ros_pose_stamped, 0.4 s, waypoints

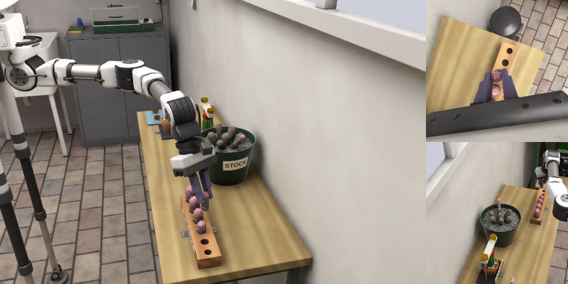R 723 -551 893, 18 -33 -93, -84 -54 3, 19. Camera 565 -1343 1455, 20 87 -45, 97 -22 0
pose: {position: {x: 0.7228, y: -0.5515, z: 0.8934}, orientation: {x: 0.862, y: -0.469, z: 0.163, w: 0.104}}
gripper: {position: 0.0185}

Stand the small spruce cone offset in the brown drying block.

pose: {position: {x: 0.7145, y: -0.5832, z: 0.8321}, orientation: {x: 0.849, y: -0.499, z: 0.150, w: 0.091}}
gripper: {position: 0.0159}
